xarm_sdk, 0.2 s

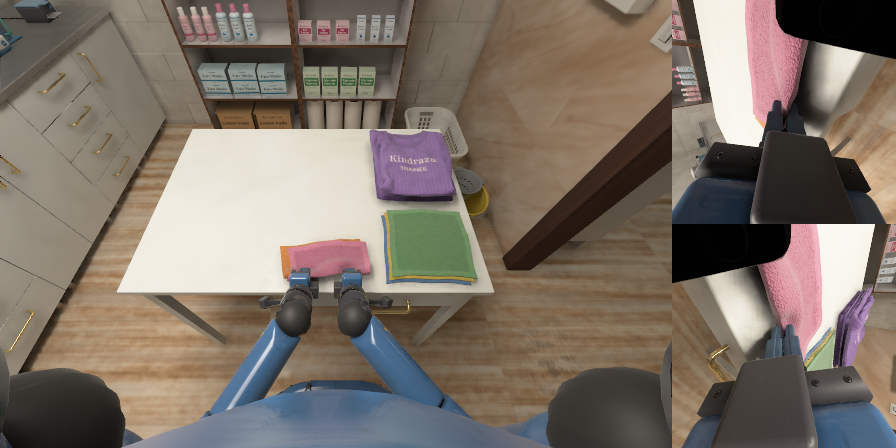R 455 -41 825, 77 0 -64, 64 1 77, 6. L 456 90 824, 77 -1 -64, -64 0 -77, 10. Base. Head 0 55. Camera 102 0 1582, 57 0 -82, 0 -100 0
right.set_servo_cartesian([455.5, -41.3, 824.7, 130.0, 0.4, 90.1])
right.set_gripper_position(57)
left.set_servo_cartesian([455.6, 89.9, 824.2, -130.0, -0.2, -90.2])
left.set_gripper_position(88)
base.move(0.0, 0.0, 0.0)
head.move(-0.1, 55.0)

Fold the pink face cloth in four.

right.set_servo_cartesian([455.5, -41.4, 825.5, 130.0, -0.1, 90.1])
right.set_gripper_position(84)
left.set_servo_cartesian([455.6, 89.9, 824.9, -129.5, -0.2, -90.3])
left.set_gripper_position(84)
base.move(-0.1, 0.0, 0.0)
